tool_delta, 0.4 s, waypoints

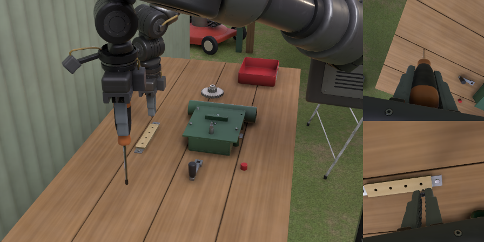R -98 656 1228, 1 100 -1, 17 1 99, 8. L -114 429 748, 0 100 0, 3 0 100, 29. Base. Camera 721, -1 49 87, 100 1 0

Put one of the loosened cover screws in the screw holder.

R500501518500501513493 L499501499500500500472 B500500500
